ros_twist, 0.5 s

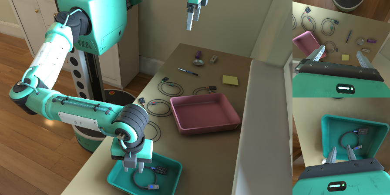R 606 -618 65, 0 0 -100, 94 34 0, 34. L 581 -3 308, 0 0 -100, 0 100 0, 110. Camera 772 -884 629, -32 68 -66, 90 43 1

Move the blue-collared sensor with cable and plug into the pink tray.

right_twist: {linear: {x: -0.001, y: 0.002, z: -0.094}, angular: {x: 0.00, y: 0.00, z: -0.01}}
right_gripper: {position: 0.032}
left_twist: {linear: {x: 0.000, y: 0.000, z: 0.000}, angular: {x: 0.00, y: 0.00, z: 0.00}}
left_gripper: {position: 0.110}
